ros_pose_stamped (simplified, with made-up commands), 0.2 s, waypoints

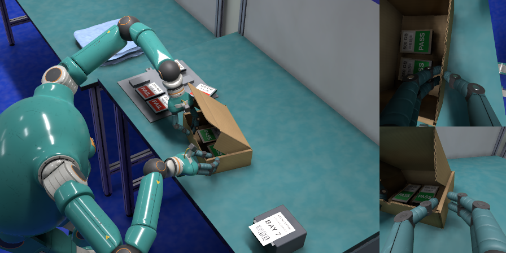R 550 -180 71, 86 37 -36, 38 -92 -4, 17, tips 0 -17 145, 12 17 146, -12 17 147. L 516 -11 54, 24 -31 -92, -97 -16 -20, 0, tips 0 10 146, 12 -7 146, -12 -7 147. Base. Camera 189 -1343 1327, 18 72 -67, 97 -22 2
right_pose: {position: {x: 0.5503, y: -0.1801, z: 0.0707}, orientation: {x: -0.809, y: -0.150, z: -0.553, w: 0.126}}
right_gripper: {position: 0.0173}
right_thumb: {thumb_x: 0.0000, thumb_y: -0.0175, thumb_z: 0.1452}
right_index: {index_x: 0.0115, index_y: 0.0168, index_z: 0.1465}
right_middle: {middle_x: -0.0115, middle_y: 0.0171, middle_z: 0.1466}
left_pose: {position: {x: 0.5163, y: -0.0114, z: 0.0539}, orientation: {x: 0.737, y: -0.645, z: 0.197, w: 0.037}}
left_gripper: {position: 0.0000}
left_thumb: {thumb_x: 0.0000, thumb_y: 0.0096, thumb_z: 0.1459}
left_index: {index_x: 0.0115, index_y: -0.0071, index_z: 0.1461}
left_middle: {middle_x: -0.0115, middle_y: -0.0068, middle_z: 0.1468}
base: {forward: 0.0000, left: 0.0000, turn_left: 0.000}

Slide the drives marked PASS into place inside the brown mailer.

right_pose: {position: {x: 0.5494, y: -0.1800, z: 0.0670}, orientation: {x: -0.810, y: -0.151, z: -0.552, w: 0.125}}
right_gripper: {position: 0.0183}
right_thumb: {thumb_x: 0.0000, thumb_y: -0.0179, thumb_z: 0.1454}
right_index: {index_x: 0.0115, index_y: 0.0166, index_z: 0.1465}
right_middle: {middle_x: -0.0115, middle_y: 0.0168, middle_z: 0.1461}
left_pose: {position: {x: 0.5165, y: -0.0115, z: 0.0541}, orientation: {x: 0.736, y: -0.646, z: 0.199, w: 0.035}}
left_gripper: {position: 0.0038}
left_thumb: {thumb_x: 0.0000, thumb_y: 0.0126, thumb_z: 0.1459}
left_index: {index_x: 0.0115, index_y: -0.0101, index_z: 0.1461}
left_middle: {middle_x: -0.0115, middle_y: -0.0098, middle_z: 0.1468}
